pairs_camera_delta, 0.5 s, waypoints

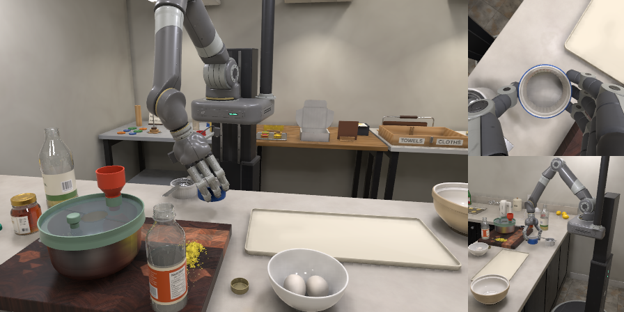R -71 88 962, 40 83 40, 37 25 -90, 82, tips 0 -55 176, 30 43 178, 0 50 178, -30 41 178. Base. Camera 445, 0 -96 -28

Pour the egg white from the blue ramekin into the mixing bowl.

position x=+15 y=+48 z=+25 rotation rx=+1.0 ry=-2.2 rz=-2.1 grip=-15 thumb thumb_x=+0 thumb_y=+18 thumb_z=-2 index index_x=+0 index_y=-9 index_z=-1 middle middle_x=+0 middle_y=-15 middle_z=-3 ring ring_x=+0 ring_y=-8 ring_z=-1 | base forward=+0 left=+0 turn_left=+0.0
